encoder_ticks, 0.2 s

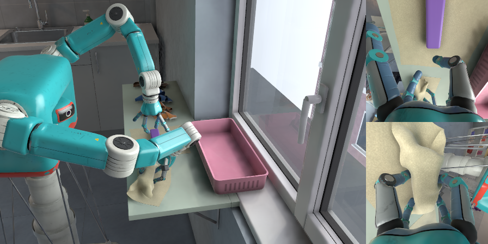R joints 73 22 -71 57 112 -106 -78, 411 -92 42, -69 8 -72, -42 76 49, 62, tips 0 -45 122, 31 0 124, 0 30 124, -45 0 123. L joints 122 36 -127 104 -57 44 115, 431 126 98, -1 0 -100, 64 77 -1, 35, tips 0 24 123, 96 0 109, 0 -24 123, -92 0 112. Torso joints 383. Base. Camera 465 -1093 768, 7 88 -47, 100 -8 -1
2880,2301,1244,2700,3321,844,1162,62,0,-45,122,31,0,124,0,30,124,-45,0,123,3435,2461,601,3236,1398,2551,3358,35,0,24,123,96,0,109,0,-24,123,-92,0,112,383,0,0,2048

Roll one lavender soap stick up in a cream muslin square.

2874,2304,1244,2713,3319,850,1169,47,0,-44,122,28,0,123,0,26,123,-43,0,123,3435,2461,601,3236,1398,2551,3358,35,0,24,124,96,0,109,0,-25,123,-96,0,108,383,0,0,2048
